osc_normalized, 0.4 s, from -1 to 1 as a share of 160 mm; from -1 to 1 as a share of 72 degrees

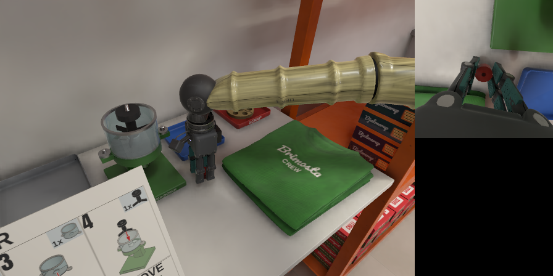R 780 -85 40, 0 1 -100, 100 -6 0, 30. Base. Camera 314 109 558, 71 -32 -63, -43 -90 -2

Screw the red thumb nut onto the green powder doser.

[0.004, 0.009, 0.410, -0.002, -0.003, 0.177, 0.64, 0.000, 0.000, 0.000]
